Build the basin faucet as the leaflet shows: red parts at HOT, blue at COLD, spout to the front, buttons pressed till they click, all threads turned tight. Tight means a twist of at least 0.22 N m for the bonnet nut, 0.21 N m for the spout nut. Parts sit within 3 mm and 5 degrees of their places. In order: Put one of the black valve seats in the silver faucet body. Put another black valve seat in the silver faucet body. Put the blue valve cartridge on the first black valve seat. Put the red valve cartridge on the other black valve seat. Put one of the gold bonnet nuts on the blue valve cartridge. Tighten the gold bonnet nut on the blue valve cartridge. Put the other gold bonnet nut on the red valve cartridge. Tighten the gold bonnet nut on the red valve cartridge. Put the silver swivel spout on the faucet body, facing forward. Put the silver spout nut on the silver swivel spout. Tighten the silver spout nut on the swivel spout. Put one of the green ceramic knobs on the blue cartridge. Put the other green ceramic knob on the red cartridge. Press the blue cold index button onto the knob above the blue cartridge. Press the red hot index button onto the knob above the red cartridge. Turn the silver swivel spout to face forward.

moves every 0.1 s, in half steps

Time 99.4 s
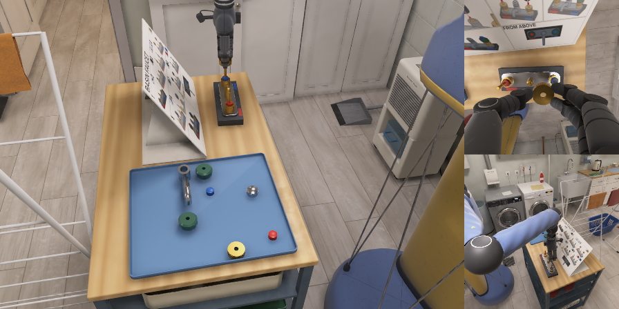C543 R499661548500600500499500600031t500473676i515527678m485527678e576551617

Re495458498
hold
R504494500e496468498
Re496462498
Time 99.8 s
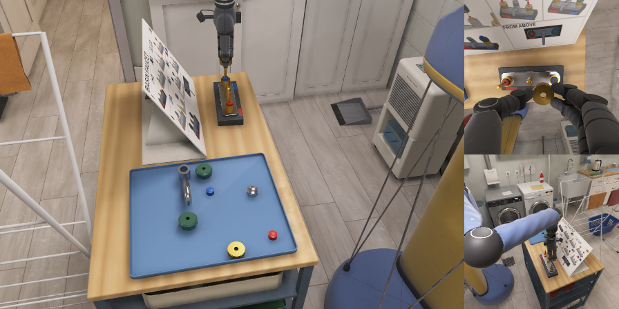C543 R499660548500600500499500600031t500473676i515527678m485527678e574544616

R502496499
Re497486499
hold
hold
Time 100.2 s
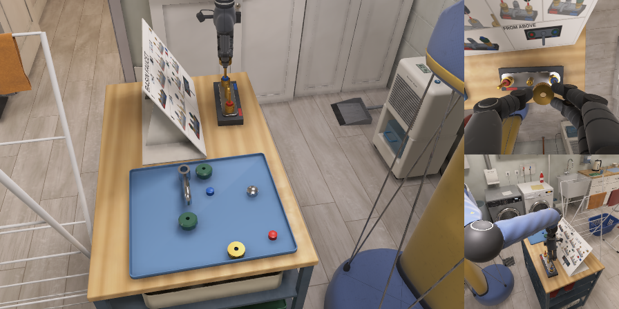C543 R499661548500600500499500600031t500473676i515527678m485527678e573539616

hold
hold
hold
R501496506500492500500
R502498515500484500500
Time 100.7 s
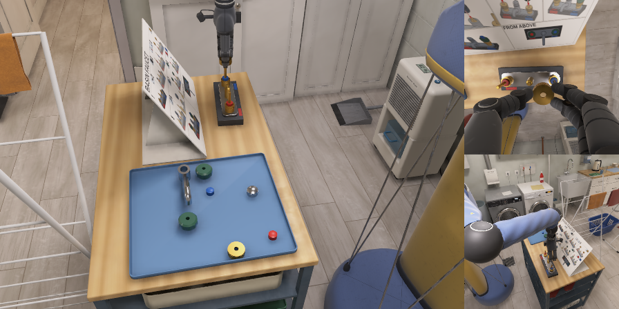C543 R499661548500600500497500600031t500473676i515527678m485527678e574539616

R501502527500480500500
R502502536500478500500
R501502534500480500500
R501502527501484502500
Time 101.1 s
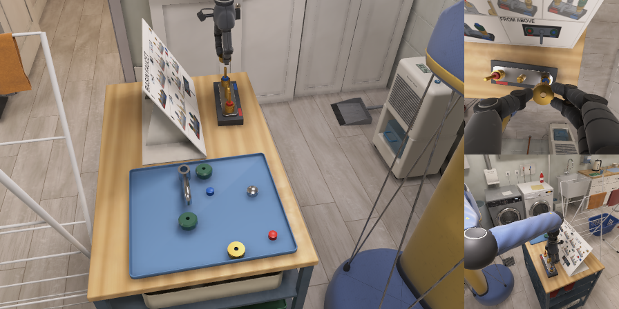C543 R498663555500600500481501598031t500473676i515527678m485527678e578542618

R503506514
R502510503
R502510499
R502508499
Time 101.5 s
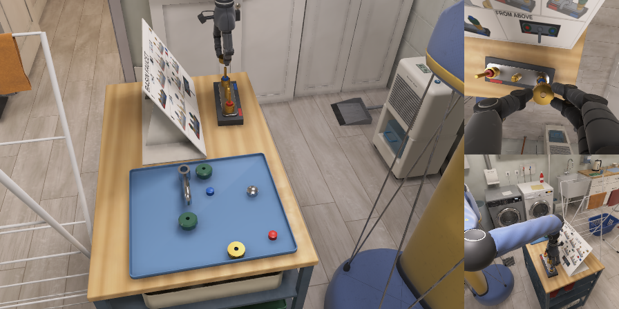C543 R498665557500600500478500597031t500473676i515527678m485527678e579543618

R503504498
R503500498
hold
hold
hold
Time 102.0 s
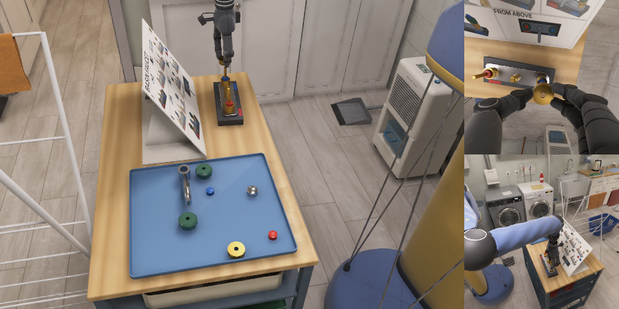C543 R498667557500600500478500598031t500473676i515527678m485527678e579543618

hold
hold
hold
R502494499
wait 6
R504502495
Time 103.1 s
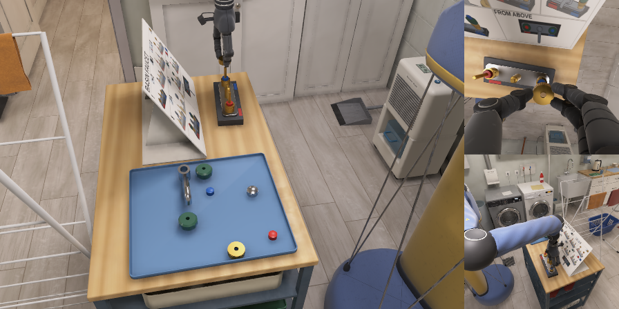C543 R498666557500600500478500598031t500473676i515527678m485527678e579543618

R506510494
R504512495
R502510496
R503508498
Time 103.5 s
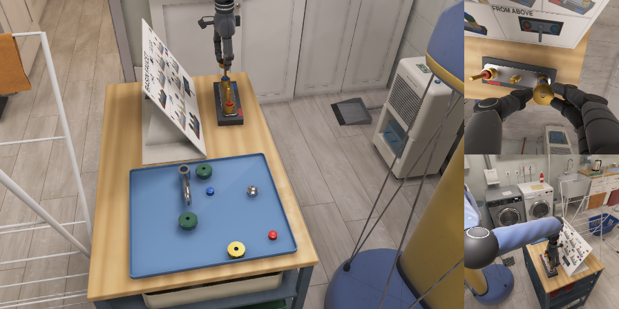C543 R498669557500600500478500597031t500473676i515527678m485527678e577542618

R503510498
R503520498
R503528498e488504495
R503530498
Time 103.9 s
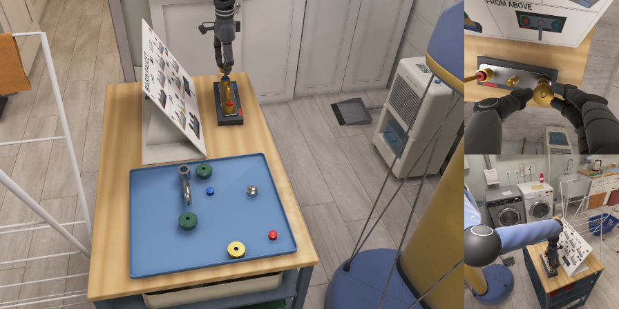C543 R498675557500600500478500598031t500473676i515527678m485527678e575542617

R503530498
R503530498
R503528498
R504516500
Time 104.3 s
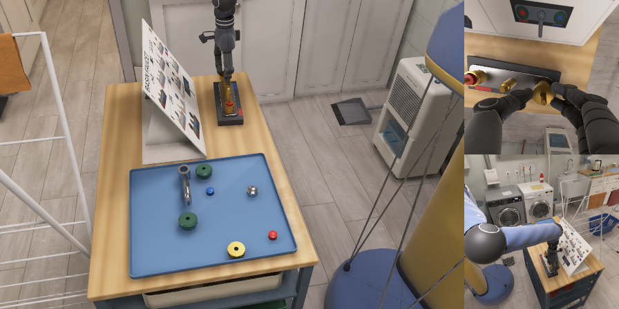C543 R498682557500600500478500598031t500473676i515527678m485527678e571542615

hold
hold
R503496498t500509497m500489497
hold
hold
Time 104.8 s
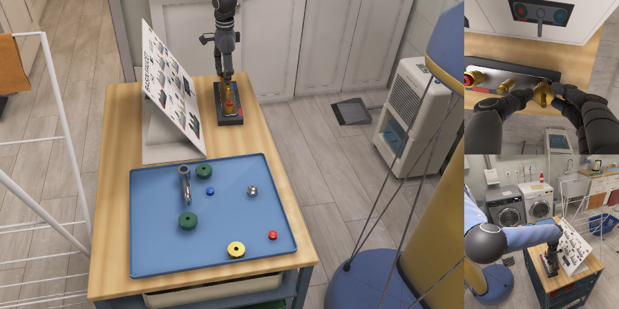C543 R498683557500600500478500598030t500474676i515526678m485528678e571542615

R503496498500518500500
R502498496500538500500t500508498i500491498m500490497
R502498496498554501500i500492498
R502498496498562501500t500507498
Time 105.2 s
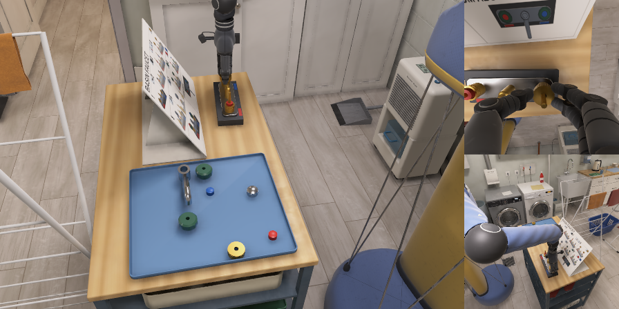C543 R498683557500600500502500600031t500474676i515526678m485528678e571542615

R502498496500566500500i500492498m500491498
R502498496500574500500t500506498i500493498m500492498
R502498496500584500500
R502498496498592501500
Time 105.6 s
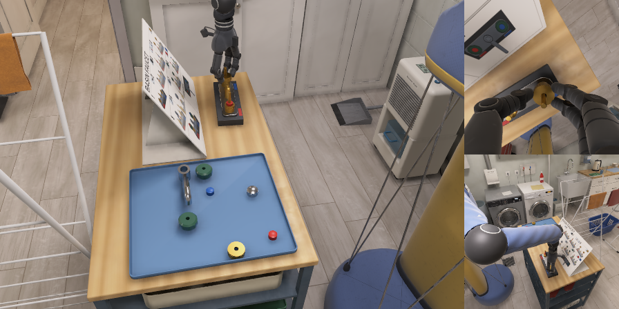C543 R498683557500600500556500583031t500474676i515527678m485528678e571542615

R502496496498594501500i500492498
R503498498500594500500
R502498496500594500500t500508498i500491498m500491498
R502496496500594500500
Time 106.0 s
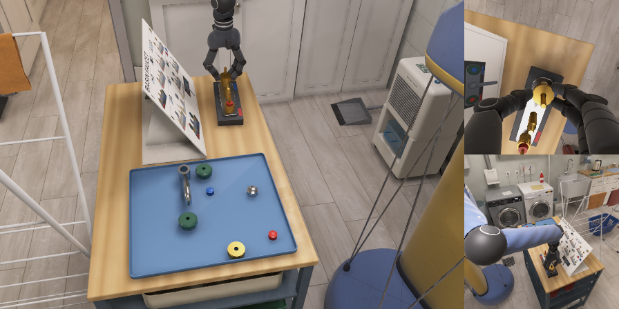C543 R497683558500600500594500535031t500473676i515527678m485528678e572543615

R502496496499594503500
R502498496499594503500
R502498496500594500500i500493498m500493498
R500498496500592500500t500508497i500494498m500494498
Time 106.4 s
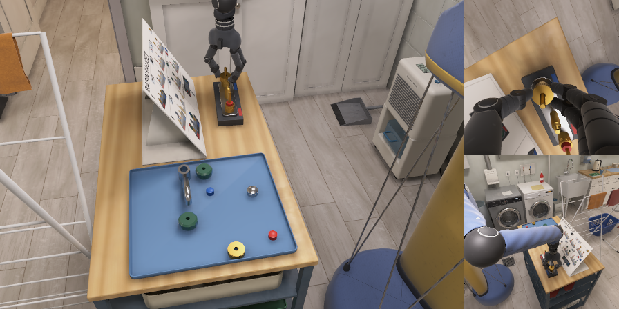C543 R498683558500600500591500458031t500473677i515525678m485527678e573544615

R500498496500594500500t500507498i500495499m500495499
R502496496498594501500i500496499
R502496496499594503500t500509498i500494499m500494499
R502498496501594502500m500494498
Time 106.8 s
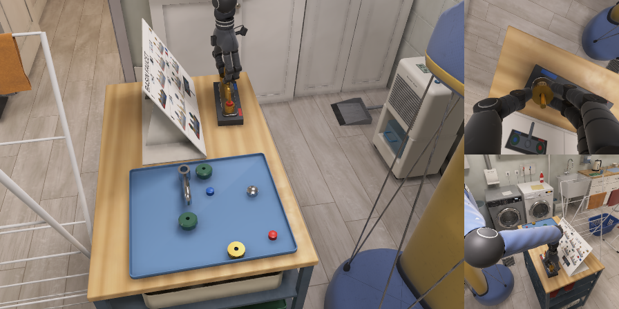C543 R498683558500600500541500409031t500472677i515525678m485527678e573545616

R502498496500594500500e489496497
R501496497500594500500t500508498i500496499m500495499
R501498497500594500500i500497499m500496499
R502498496498594501500t500507498m500497499
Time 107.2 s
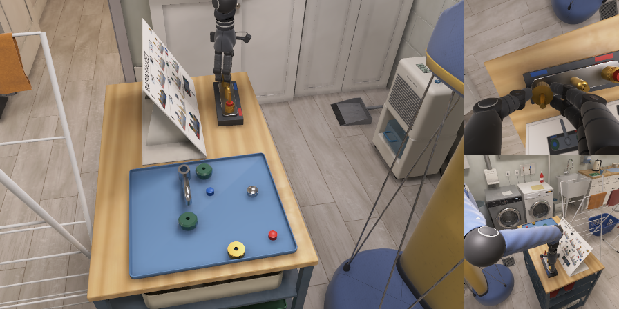C543 R499683558501600500472500404031t500472677i515525678m485526677e573544615

R502496496499594503500i500498499
R502496496501594502500
R502498496500594500500i500497499m500496499
R502498496500594500500t500509498i500496499m500495499
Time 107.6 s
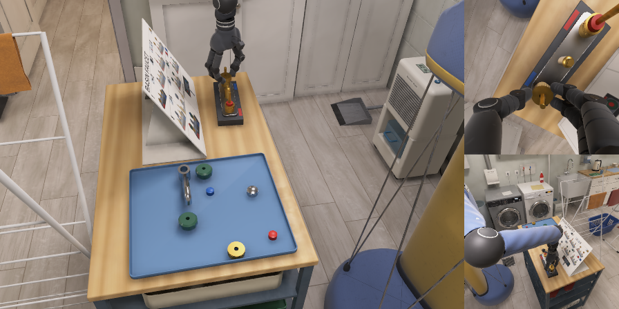C543 R499683558500600500416500446031t500472677i515525678m485527677e573545616

R502496496500592500500t500509497i500495499m500494498
R502496496500592500500
R502498496501592502500i500496499
R502498496501592502500t500508498
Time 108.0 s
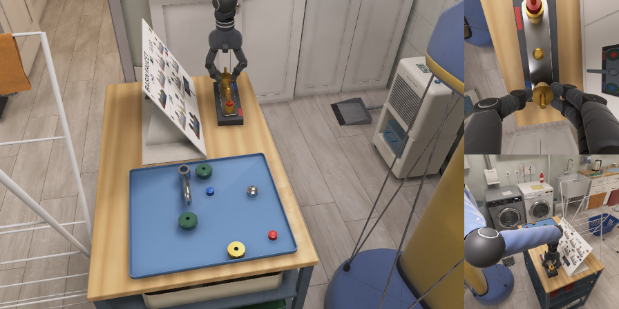C543 R499683557500600500401500514031t500473677i515525678m485527677e573545616

R502496496498584501500i500495499
R502496496498550501500t500509497m500492498
R503496498500516500500i500494498
Re490494494
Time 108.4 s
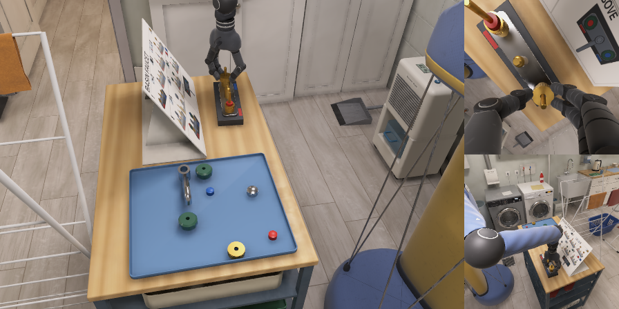C543 R499683557500600500414500551031t500473676i515526678m485528677e573545616

Rt500508498
R503496498
R503498498t500506498i500496499m500494498
Rt500502500i500499500m500498500
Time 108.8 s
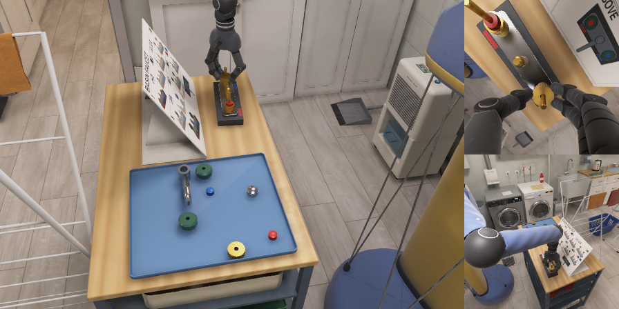C543 R499683557500600500414500551031t500473676i515526678m485528677e573545616

R502496499500496500500t500499500i500501500m500501500
R502496499500486500500t500498500i500502500m500502500
R502498499500468500500t500497500i500503500m500503500
R503498501500440500500t500495500i500505500m500505500
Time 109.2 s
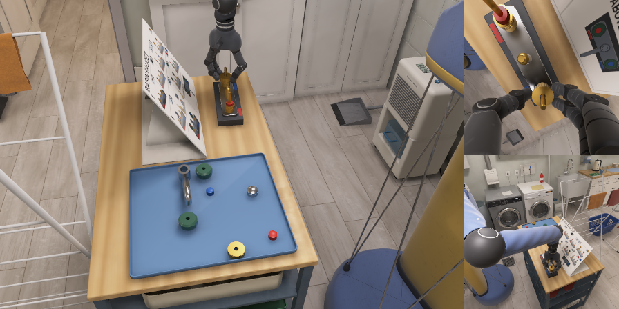C543 R499684557500600500406500534037t500470677i515528678m485531678e573545616

R503496501500418500500t500494500i500505500
R503496501500410500500t500496500m500502500
R503496501500408500500m500499500
R503498501500408500500
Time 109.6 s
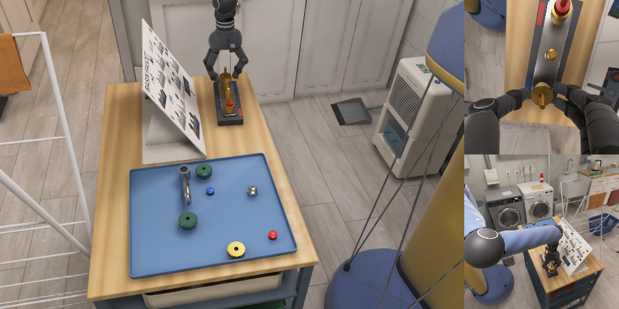C543 R499683558500600500406500467045t500465677i515533678m485533678e573545616

R502496499500408500500m500499500
R502496499500406500500
R503496501500406500500
R500496500500408500500
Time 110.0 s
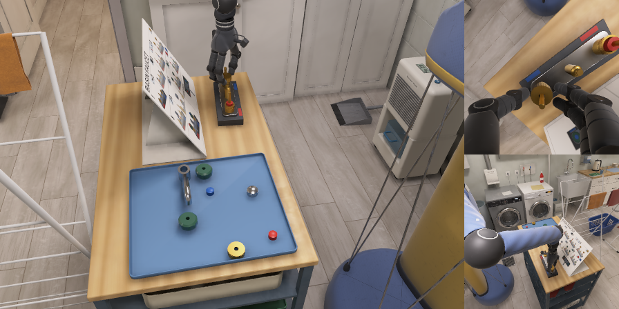C543 R498683558500600500451500413044t500465677i515533678m485533678e574546616

R500496500500408500500
R502498499500408500500e492496498
R502498499501408502500
R501496497501408502500
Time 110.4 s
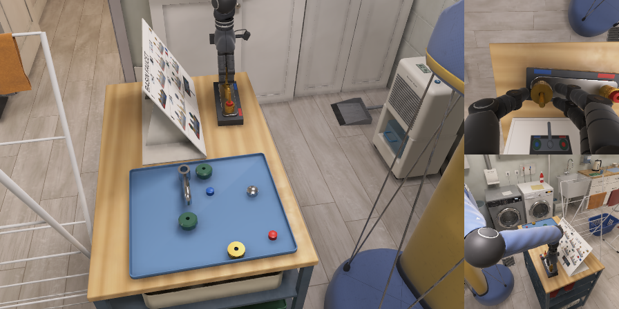C543 R498684558500600500520500402044t500465677i515533678m485533678e573545616

R503498498500408500500
R501496497500408500500
R501496497500408500500
R501496497500408500500
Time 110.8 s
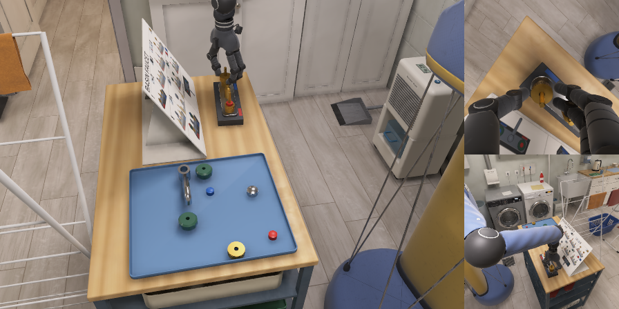C543 R498684558500600500579500438044t500465677i515533678m485533678e573545616

R501496497500406500500
R501496497500408500500
R503496498500408500500
R503496498500408500500
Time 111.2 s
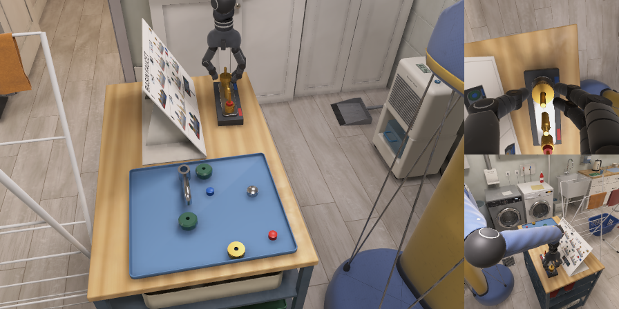C543 R498683558500600500600500505044t500465677i515533678m485533678e573546615

R502496496500408500500
R502498496500408500500
R505498497500408500500
R503496498500408500500
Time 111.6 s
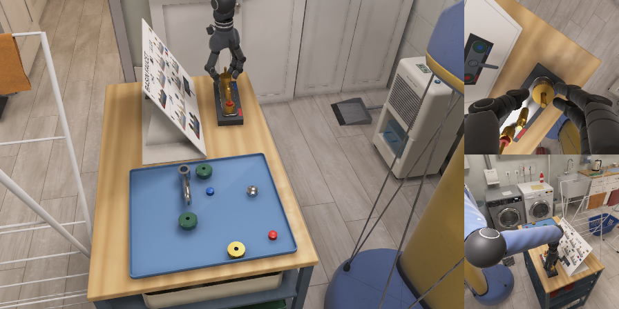C543 R498684557501600500573500569044t500465677i515533678m485533678e573546615

R502496496500408500500
R503496498500408500500
R505496497500408500500
R505496497498408501500
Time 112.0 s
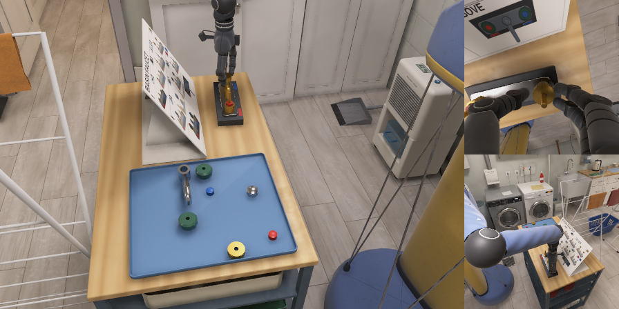C543 R498683557500600500510500599044t500465677i515533678m485533678e573546615

R503496498498406501500
R504496500500422500500
R504498500500458500500
R502498499500490500500
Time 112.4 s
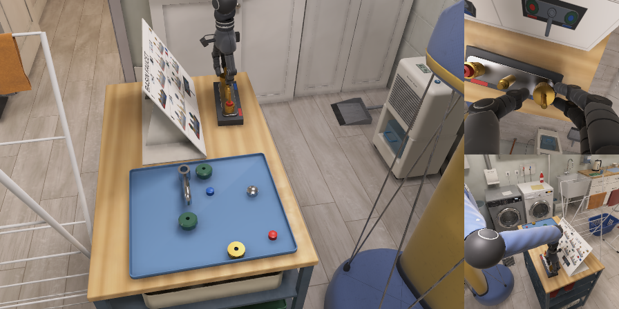C543 R498683557500600500465500594044t500465677i515533678m485533678e573546616

hold
R503496498
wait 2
R503498498
hold
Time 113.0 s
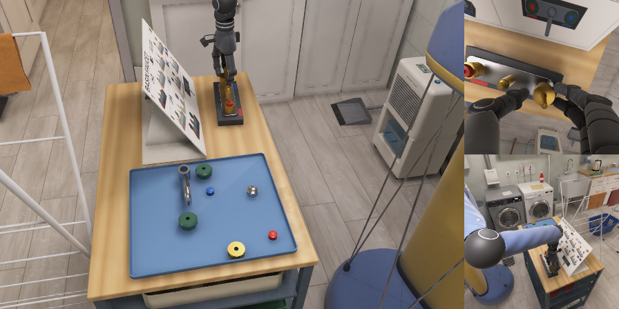C543 R498684557500600500466500594044t500465677i515533678m485533678e573546616

hold
Rt500503500i500498500m500498500
R503496498500502500500t500506500i500495500m500496500
R503496498500504500500
R503496498500506500500t500505500i500495500m500496500
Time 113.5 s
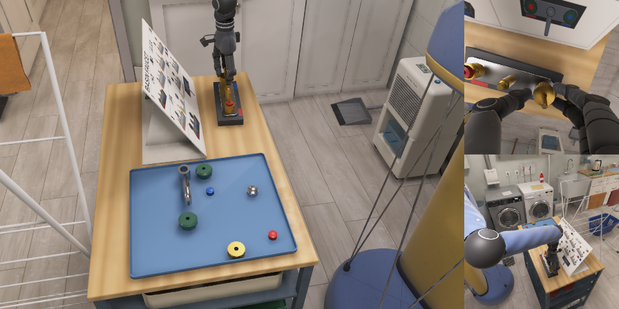C543 R498684557500600500468500595036t500471677i515529678m485531678e573546616

R502496499500514500500t500503499i500498500m500499500
R502498499500530500500t500509497i500493498m500493498
R502498496500556500500t500514495i500489497m500489497
R502496496501580502500t500514495i500488496m500488497
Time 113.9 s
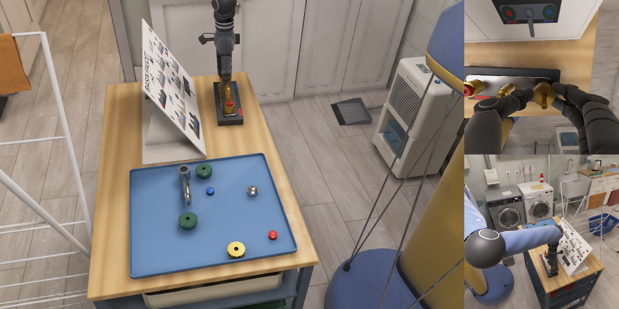C543 R498684557500600500500500600031t500475676i515528678m485529677e573546616

R503496498501592502500t500515495i500486496m500486497
R503496498500594500500t500514495
R503496498500594500500m500488497
R503496498500592500500t500513496i500487497
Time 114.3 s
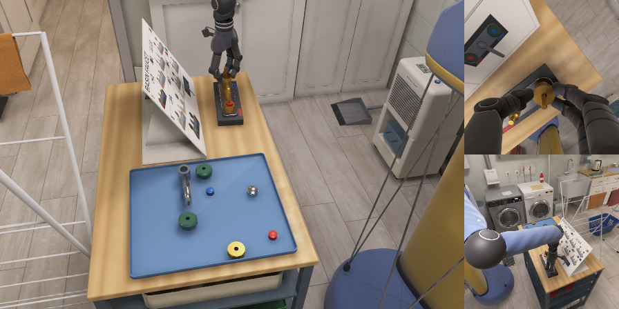C543 R498684557500600500558500581030t500475676i515528678m485528678e573547616

R505496497500594500500t500512496i500488497m500489497
R505496497500594500500
R505496497500594500500t500511496i500490497m500492497
R504496495500594500500t500510497i500491498m500492498
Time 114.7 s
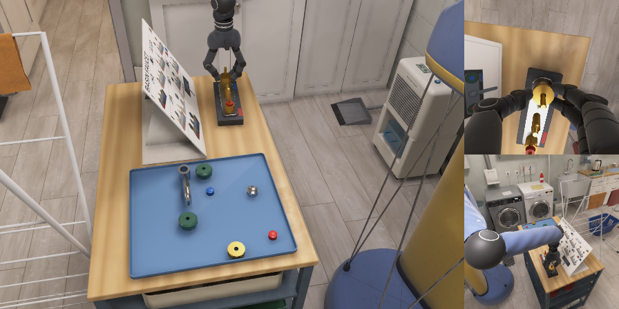C543 R498684558500600500599500515031t500473676i515527678m485527677e573547616

R504496495500594500500i500492498m500493499
R504496495500592500500t500511497
R504496495500592500500m500494498
R504496495500594500500t500511497i500493498m500495498
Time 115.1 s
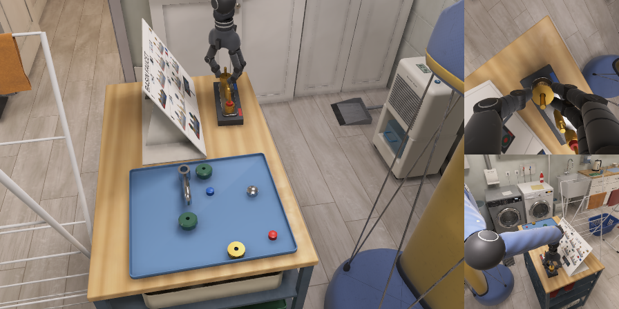C543 R498684558500600500585500447031t500473676i515526678m485527678e574547616

R504496495500594500500t500510497i500494498e496496500
R503496494500592500500t500509497i500495498m500496499
R503496494501592502500
R503496494499594503500
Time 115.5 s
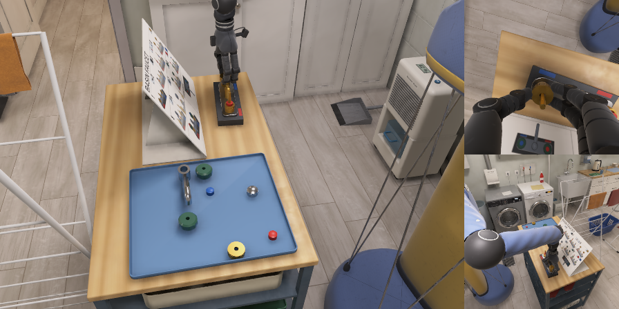C543 R498684558500600501530501405031t500472677i515526677m485526677e574547616

R504498495498594501500t500512496i500494498m500495499
R504496495498594501500t500514496
R503496494500592500500m500494499
R503496494500594500500i500494498
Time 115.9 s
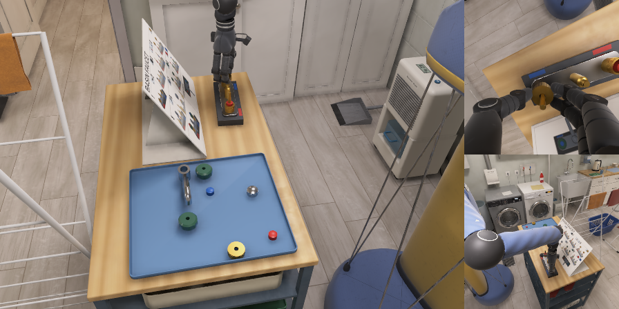C543 R499684558500600500468500405031t500472676i515526677m485527678e574547616

R503496494498594501500t500513496
R503498494498594501500
R503496494500594500500t500511497i500495499m500495499
R503496494500592500500
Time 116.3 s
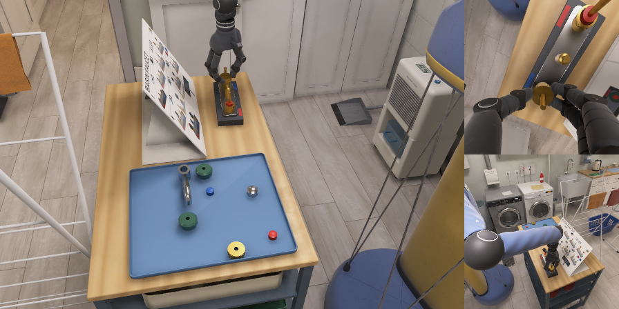C543 R499684558500600500410500457031t500473676i515526677m485527678e574547616

R502498495498594501500
R502498495498594501500t500510497
R502496495500594500500t500509497i500495499m500495498
R502498495500594500500t500508497
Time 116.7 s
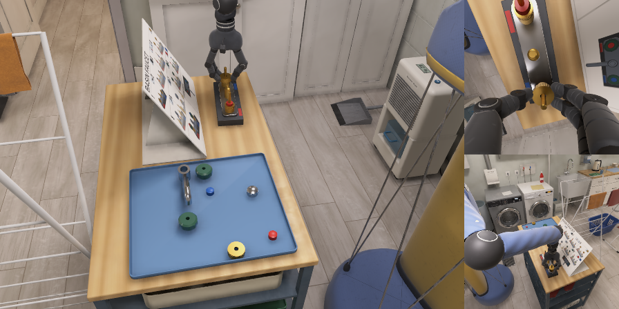C543 R499684557500600500404500526031t500473676i515527678m485528678e574547616

R502498495500582500500i500496499e493498499
R502496496500546500500t500509497i500495498m500493498
Rt500511497i500492498m500491498
Rm500490498
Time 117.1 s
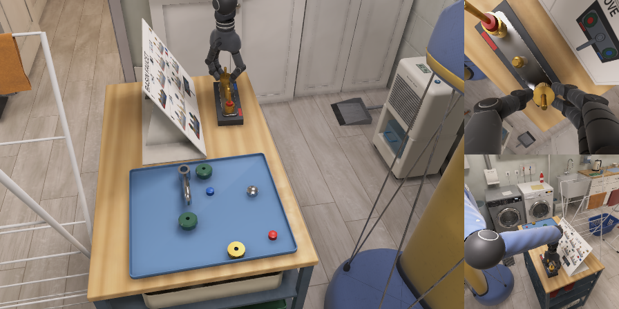C543 R499684557500600500415500553031t500475676i515527678m485529678e574547616

Rt500508498i500494499m500492498
Rt500505499i500496499m500495499
Rt500501500i500499500m500499500
R502498499500496500500t500499500i500501500m500501500
R502498499500484500500t500498500i500502500m500502500
R503498498500466500500t500497500i500504500m500503500
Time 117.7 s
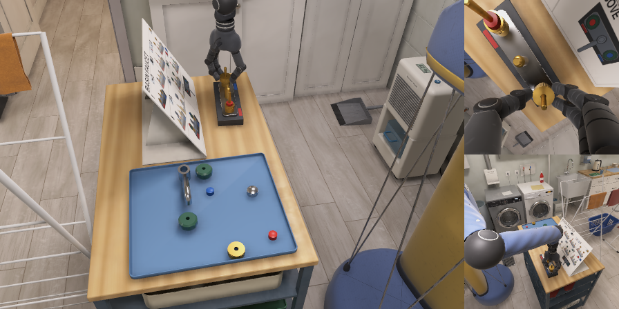C543 R499684557500600500412500548034t500472677i515529678m485531678e574547616

R502496499500438500500t500496500i500504500m500504500
R503496501500416500500
R503496501500410500500t500497500m500501500
R503496501500408500500t500497500m500499500
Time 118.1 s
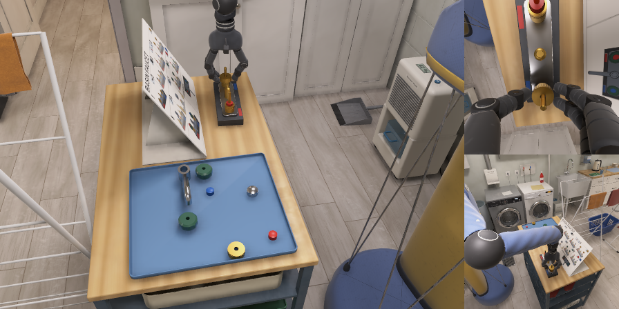C543 R499684557500600500400500493042t500468677i515532678m485534678e574547616

R502496499500406500500
R502496499500406500500
R502498499500408500500t500499500
R503498501500408500500
